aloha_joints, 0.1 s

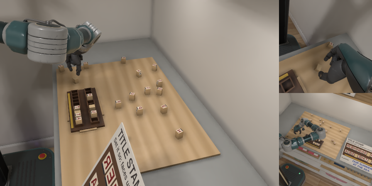R joints 89 41 -107 108 -60 57 112, 387 -23 74, -5 -3 -100, -52 85 0, 21, tips 15 22 124, 15 72 125, 6 44 74, -10 40 66, -22 39 59. Torso joints 676. Base. Camera 390 -1030 643, 23 78 -58, 96 -27 1
[1.549, 0.709, -1.875, 1.883, -1.044, 0.997, 1.949, 0.22, 0.015, 0.022, 0.124, 0.015, 0.072, 0.125, 0.006, 0.044, 0.074, -0.010, 0.040, 0.066, -0.022, 0.039, 0.059, 0.676, 0.000, 0.000, 0.000]

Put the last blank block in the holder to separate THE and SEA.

[1.531, 0.728, -1.883, 1.904, -1.082, 0.950, 1.934, 0.22, 0.015, 0.022, 0.124, 0.014, 0.071, 0.125, 0.006, 0.044, 0.074, -0.010, 0.040, 0.066, -0.022, 0.039, 0.059, 0.676, 0.000, 0.000, 0.000]
